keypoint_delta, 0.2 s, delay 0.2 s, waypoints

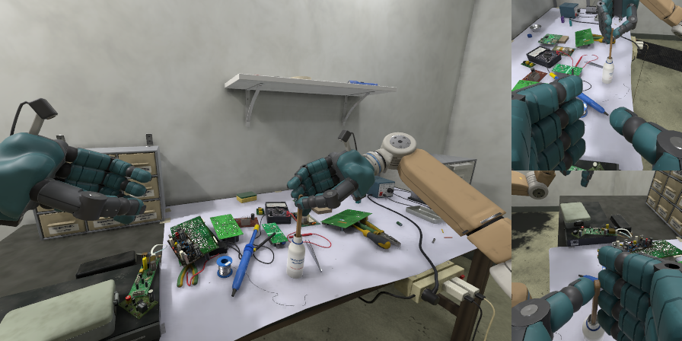R 122 186 489, -89 42 -16, -20 -5 98, 2, tips 0 -15 181, 43 12 183, 14 12 183, -14 12 183, -43 12 183. L -229 137 352, 78 43 44, 50 -1 -87, 30, tips 0 30 180, 43 -26 183, 14 -26 183, -14 -26 183, -43 -26 183. Head -22 13. Camera 406, 0 23 97, 100 0 0

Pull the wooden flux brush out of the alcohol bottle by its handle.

R500485500499499505501499496t500508497i500497499m500497499r500497499l500497499 L500500501498500503502500495t500500500i500500500m500500500r500500500l500500500 E499502
